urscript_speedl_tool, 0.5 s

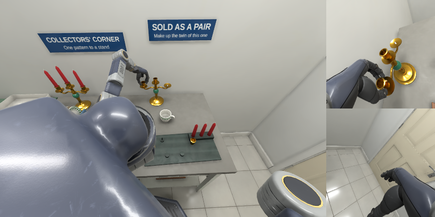R 495 472 -152, 0 100 0, 82 0 57, 96, tips 15 -12 123, 21 106 124, 4 106 125, -13 107 122, -28 104 102. L -142 479 714, -1 100 0, -73 -1 -68, 27, tips 14 -25 124, 24 -68 125, 6 -67 125, -10 -42 56, -22 -42 51. Base. Head 55 46. Camera 664, 0 72 69, 100 0 0

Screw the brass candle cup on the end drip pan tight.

speedl(in_tool([-0.001, -0.001, 0.000, 0.00, 0.00, 0.00]), a=5) # right
rq_move(0) # right
set_thumb([0.000, 0.000, 0.000]) # right
set_index([0.000, 0.000, 0.000]) # right
set_middle([0.000, 0.000, 0.000]) # right
set_ring([0.000, 0.000, 0.000]) # right
set_little([0.000, 0.000, 0.000]) # right
speedl(in_tool([0.001, 0.000, 0.000, 0.00, 0.00, -1.78]), a=5) # left
rq_move(172) # left
set_thumb([0.000, 0.002, 0.000]) # left
set_index([0.000, 0.000, 0.000]) # left
set_middle([0.000, 0.000, 0.000]) # left
set_ring([0.000, 0.003, 0.007]) # left
set_little([-0.001, 0.002, 0.006]) # left
set_base([0.000, 0.000, 0.000])
set_head([0.00, 0.00])
